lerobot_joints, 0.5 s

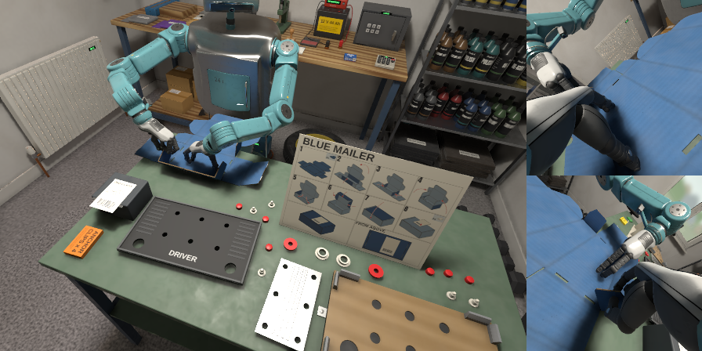R joints 89 27 -70 75 94 -68 -42, 606 -77 869, 8 -1 -100, 13 99 0, 0, tips 18 41 104, 20 55 107, 7 45 63. L joints 77 11 -45 58 82 -92 -64, 582 53 835, -5 -2 -100, 18 98 -2, 96, tips 15 10 124, 21 -102 126, 5 -102 124. Torso joints 190. Base. Camera 1263 419 1540, -70 -14 -70, -26 96 6
{"right_j1.pos": 89.0, "right_j2.pos": 27.2, "right_j3.pos": -69.6, "right_j4.pos": 75.4, "right_j5.pos": 94.1, "right_j6.pos": -68.0, "right_j7.pos": -41.5, "right_grip.pos": 0, "right_thumb_x.pos": 18.1, "right_thumb_y.pos": 40.8, "right_thumb_z.pos": 104.4, "right_index_x.pos": 20.2, "right_index_y.pos": 55.1, "right_index_z.pos": 106.5, "right_middle_x.pos": 6.5, "right_middle_y.pos": 44.7, "right_middle_z.pos": 62.6, "left_j1.pos": 77.3, "left_j2.pos": 10.7, "left_j3.pos": -44.7, "left_j4.pos": 58.1, "left_j5.pos": 82.3, "left_j6.pos": -92.2, "left_j7.pos": -63.5, "left_grip.pos": 100, "left_thumb_x.pos": 15.3, "left_thumb_y.pos": 9.6, "left_thumb_z.pos": 123.8, "left_index_x.pos": 21.1, "left_index_y.pos": -101.5, "left_index_z.pos": 125.6, "left_middle_x.pos": 4.8, "left_middle_y.pos": -102.4, "left_middle_z.pos": 123.7, "t1.pos": 190.3, "forward.pos": 0.0, "left.pos": 0.0, "turn_left.pos": 0.0}

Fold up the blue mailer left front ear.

{"right_j1.pos": 89.7, "right_j2.pos": 24.9, "right_j3.pos": -69.1, "right_j4.pos": 70.3, "right_j5.pos": 95.7, "right_j6.pos": -69.9, "right_j7.pos": -44.5, "right_grip.pos": 2, "right_thumb_x.pos": 17.5, "right_thumb_y.pos": 33.3, "right_thumb_z.pos": 106.0, "right_index_x.pos": 19.8, "right_index_y.pos": 62.0, "right_index_z.pos": 107.1, "right_middle_x.pos": 6.5, "right_middle_y.pos": 44.7, "right_middle_z.pos": 63.9, "left_j1.pos": 76.8, "left_j2.pos": 10.0, "left_j3.pos": -45.8, "left_j4.pos": 55.9, "left_j5.pos": 81.1, "left_j6.pos": -92.0, "left_j7.pos": -64.3, "left_grip.pos": 100, "left_thumb_x.pos": 15.5, "left_thumb_y.pos": 9.4, "left_thumb_z.pos": 124.2, "left_index_x.pos": 21.0, "left_index_y.pos": -103.0, "left_index_z.pos": 125.3, "left_middle_x.pos": 3.8, "left_middle_y.pos": -103.9, "left_middle_z.pos": 125.2, "t1.pos": 189.2, "forward.pos": 0.0, "left.pos": 0.0, "turn_left.pos": 0.0}
